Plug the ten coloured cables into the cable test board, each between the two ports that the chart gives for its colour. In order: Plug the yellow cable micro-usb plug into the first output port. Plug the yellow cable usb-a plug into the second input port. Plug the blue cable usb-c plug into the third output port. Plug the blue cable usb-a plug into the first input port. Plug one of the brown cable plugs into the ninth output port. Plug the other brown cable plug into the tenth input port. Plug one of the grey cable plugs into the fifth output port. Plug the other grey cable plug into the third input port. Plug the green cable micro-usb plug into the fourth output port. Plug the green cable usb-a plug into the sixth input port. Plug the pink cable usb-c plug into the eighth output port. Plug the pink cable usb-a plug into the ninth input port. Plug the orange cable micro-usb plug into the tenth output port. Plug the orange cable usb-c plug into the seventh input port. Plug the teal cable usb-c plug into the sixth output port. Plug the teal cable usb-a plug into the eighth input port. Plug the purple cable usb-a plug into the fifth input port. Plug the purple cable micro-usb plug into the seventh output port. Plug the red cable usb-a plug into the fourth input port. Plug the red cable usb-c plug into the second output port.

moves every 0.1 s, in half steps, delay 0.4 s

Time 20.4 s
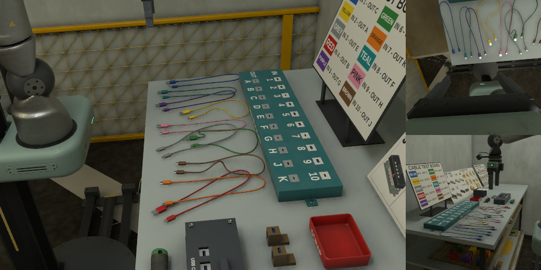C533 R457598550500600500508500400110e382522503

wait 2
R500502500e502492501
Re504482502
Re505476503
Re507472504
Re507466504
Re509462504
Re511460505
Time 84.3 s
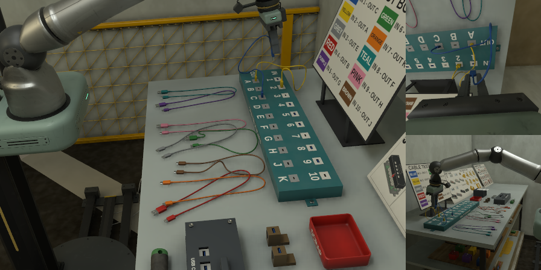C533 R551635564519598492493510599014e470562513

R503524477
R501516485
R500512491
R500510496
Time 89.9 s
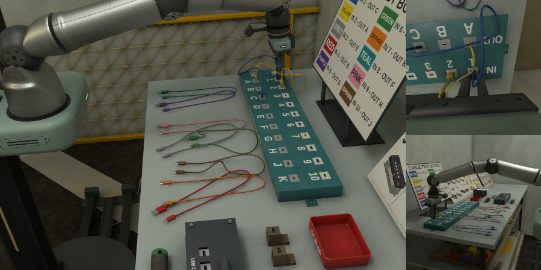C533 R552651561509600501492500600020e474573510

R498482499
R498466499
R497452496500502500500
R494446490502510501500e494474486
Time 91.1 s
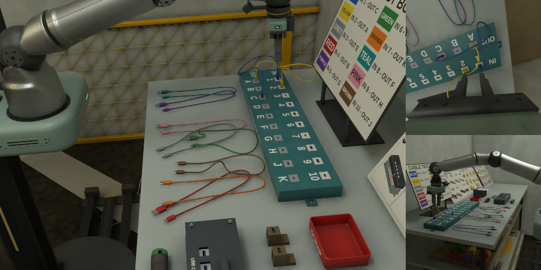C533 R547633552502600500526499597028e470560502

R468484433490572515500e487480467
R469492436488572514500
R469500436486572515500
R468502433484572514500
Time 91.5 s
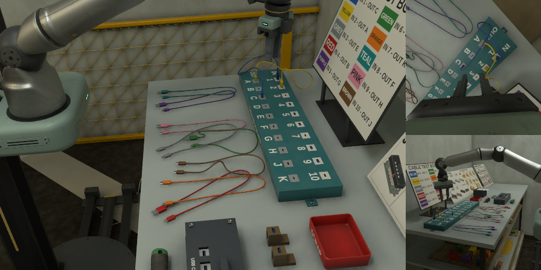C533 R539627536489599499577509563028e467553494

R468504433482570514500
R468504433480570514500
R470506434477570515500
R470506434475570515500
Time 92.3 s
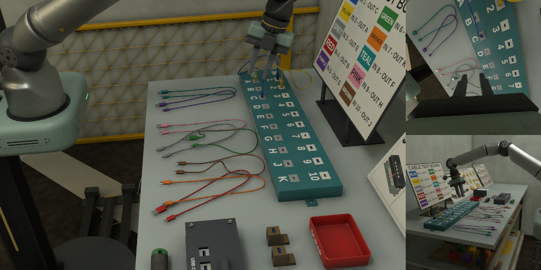C533 R527627508468595497589529464028e462546486

R469504436467564513500
R473504442468558511500
R476504448471550510500
R484502461477536506500
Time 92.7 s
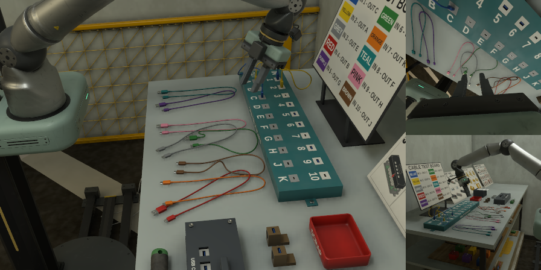C533 R519628492456590497549521416028e460545482

R487500476485522504500
R494500490492510503500
hold
hold
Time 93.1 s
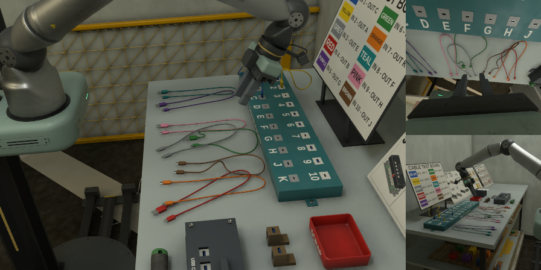C533 R514629481449586496515505401028e460545481

R500500500
R498502499500500500497
R491508491501502503500
R479518479501506507500
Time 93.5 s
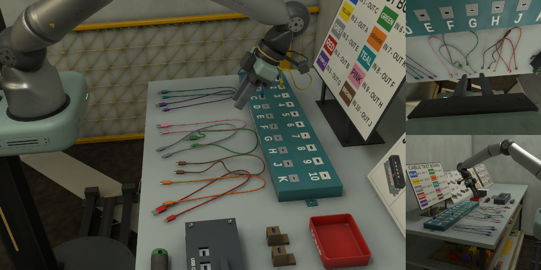C533 R513629479447585495508500400028e460545481

R459534460502508514500
R444548446501512521500
R433558436501514525500
R430564434501514525500
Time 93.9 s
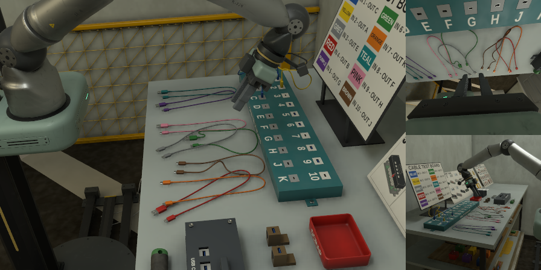C533 R510632476444583497506501400025e460546480

R436564440500512522500
R447556449499510520500
R464542464499506515500e505536471
R477528478498504508500
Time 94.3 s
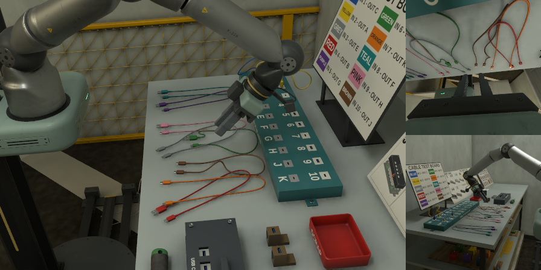C533 R495645462430571505495501400025e461552471

R489514490
hold
hold
hold
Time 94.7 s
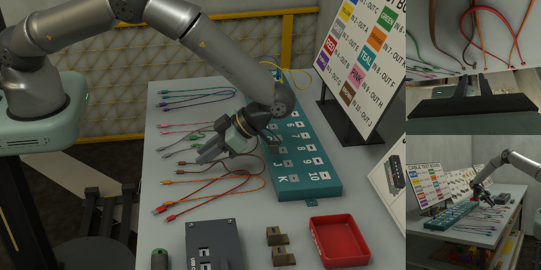C533 R488653455424565507490500400025e462560465

hold
R490504502501498503500
R476510504501498507500
R462516506502498510500
R454522507501496512500
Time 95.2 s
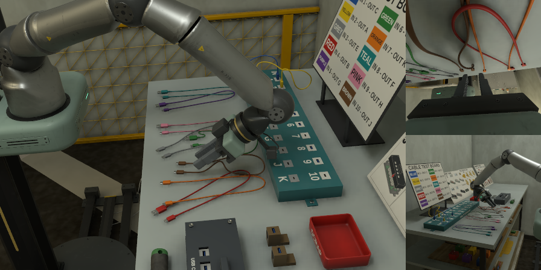C533 R488654455424564507491500400025e462560465

R464524505500496509500
R480522504
R493516501501500503500
R497510501
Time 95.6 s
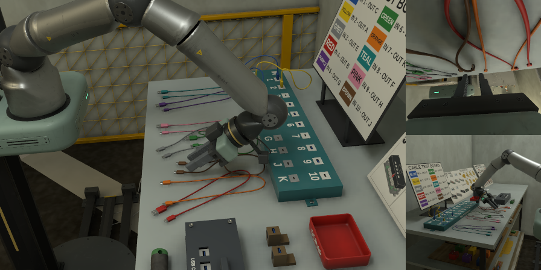C533 R480657456420559506493500400025e462560465

R500506500
hold
hold
hold
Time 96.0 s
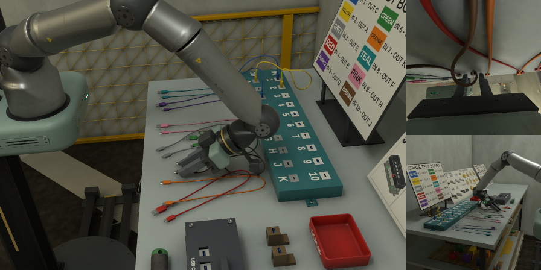C533 R478661457418557506493500400025e463563465

R502500501500500500475
hold
hold
hold
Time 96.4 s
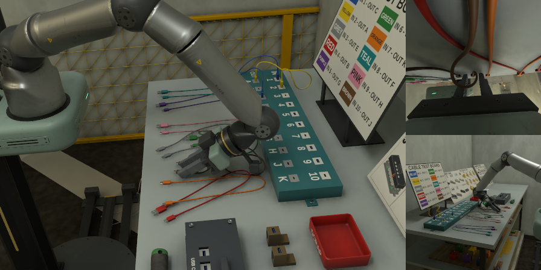C533 R478661457418557506493500400025e463563465

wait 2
R500490500
R500478500
R507458499501500494500
R518440495500500487500
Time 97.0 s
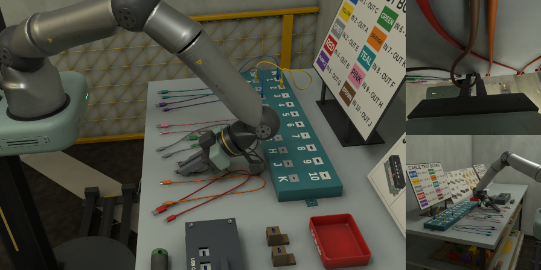C533 R478661457418557506493500400010e463563465

R533426492499498475500
R549418491499496466500
R559420489500496460500
R567430486499494453500e450434502
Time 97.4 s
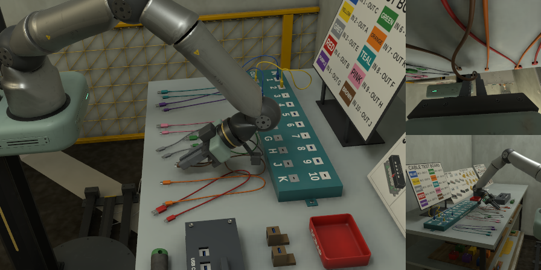C533 R481650456423563505494501400010e460555466

R577454484499492444500
R586478484498492437500
R593494483496490431500
R596502482493490428500
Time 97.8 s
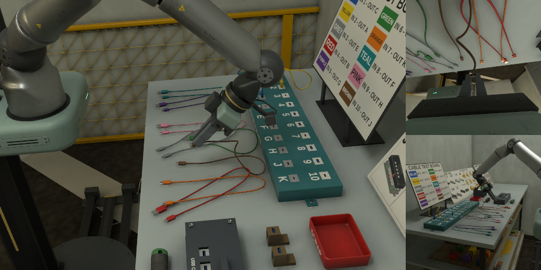C533 R494634454447585502498501400010e450540467

R596504482493490428500
R596506480492490429500
R594514481492490438500
R588526485492492449500
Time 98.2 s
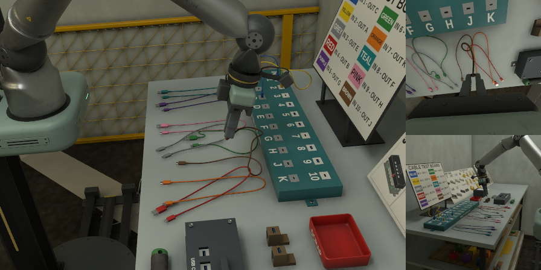C533 R512633450490599497505498400010e441530467

R571542491493496463500
R552552499496498476500
R529554510497498487500
R510548520
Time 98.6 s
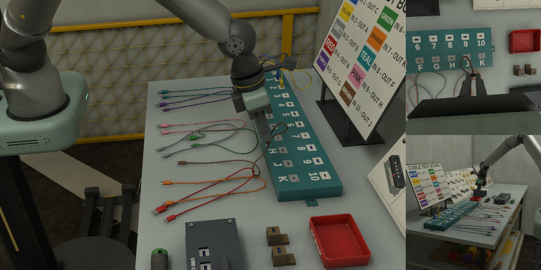C533 R532635447535593493509489401010e439529465

R501534525501500498500
R498524521
R497516514
R499514511
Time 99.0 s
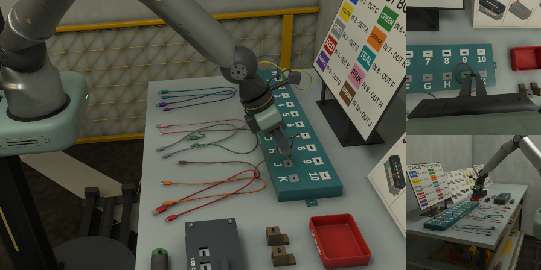C533 R540646449546589491509486401010e445535466

R500510504
R500506500
hold
hold
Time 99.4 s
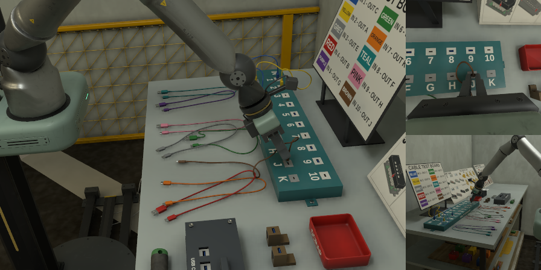C533 R540650452546589492509486401010e447536468

hold
hold
hold
hold
